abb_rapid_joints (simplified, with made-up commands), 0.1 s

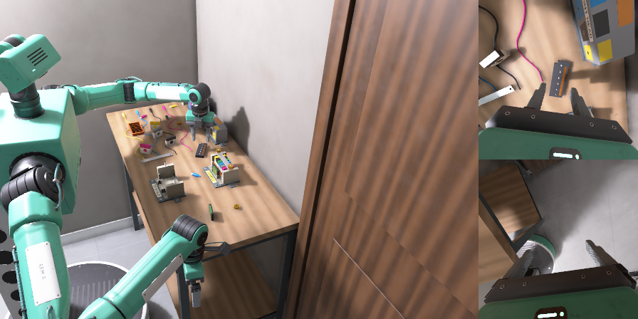R joints 27 72 -29 123 -104 98 -140, 441 -404 32, 0 0 -100, 0 -100 0, 110. L joints 65 50 -60 100 75 -103 114, 596 302 68, 1 1 -100, 94 -35 0, 50. Torso joints 547. Base. Camera 353 -1123 961, 23 79 -57, 97 -26 3
T_ROB_R: MoveAbsJ [26.5,71.9,-28.7,122.9,-104.2,97.9,-139.7], v10, fine, tool0;
T_ROB_R: g_MoveTo 110.0;
T_ROB_L: MoveAbsJ [65.0,49.5,-60.0,100.3,75.1,-102.6,114.1], v10, fine, tool0;
T_ROB_L: g_MoveTo 49.6;
Set_torso [547.4];
Set_base [0.0,0.0,0.0];

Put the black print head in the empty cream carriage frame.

T_ROB_L: MoveAbsJ [64.2,49.6,-60.2,100.1,74.5,-101.8,113.8], v40, fine, tool0;
Set_base [0.0,-0.2,0.0];
